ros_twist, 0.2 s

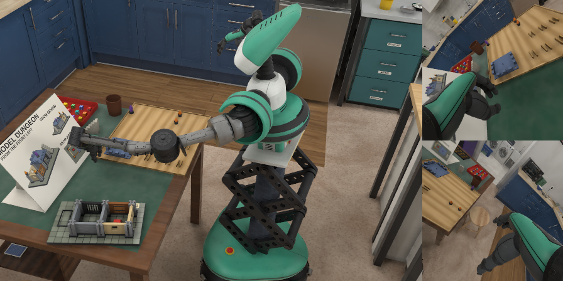R 336 -342 315, 1 0 -100, 98 20 1, 96, tips 15 -12 123, 21 106 124, 4 106 125, -13 107 122, -28 104 102. L 611 393 115, 1 -4 -100, -38 92 -4, 19, tips 15 -29 125, 24 -63 126, 6 -64 125, -10 -40 66, -22 -39 60. Base. Camera -321 1389 1255, 31 -72 -62, -91 -42 4

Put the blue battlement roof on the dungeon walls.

right_twist: {linear: {x: 0.000, y: 0.000, z: 0.000}, angular: {x: 0.00, y: 0.00, z: 0.00}}
right_gripper: {position: 0.096}
right_thumb: {thumb_x: 0.000, thumb_y: 0.000, thumb_z: 0.000}
right_index: {index_x: 0.000, index_y: 0.000, index_z: 0.000}
right_middle: {middle_x: 0.000, middle_y: 0.000, middle_z: 0.000}
right_ring: {ring_x: 0.000, ring_y: 0.000, ring_z: 0.000}
right_little: {little_x: 0.000, little_y: 0.000, little_z: 0.000}
left_twist: {linear: {x: 0.000, y: 0.000, z: 0.000}, angular: {x: 0.00, y: 0.00, z: 0.00}}
left_gripper: {position: 0.019}
left_thumb: {thumb_x: 0.000, thumb_y: 0.000, thumb_z: 0.000}
left_index: {index_x: 0.000, index_y: 0.000, index_z: 0.000}
left_middle: {middle_x: 0.000, middle_y: 0.000, middle_z: 0.000}
left_ring: {ring_x: 0.000, ring_y: 0.000, ring_z: 0.000}
left_little: {little_x: 0.000, little_y: 0.000, little_z: 0.000}
cmd_vel: {linear: {x: 0.131, y: -0.217}, angular: {z: -0.01}}
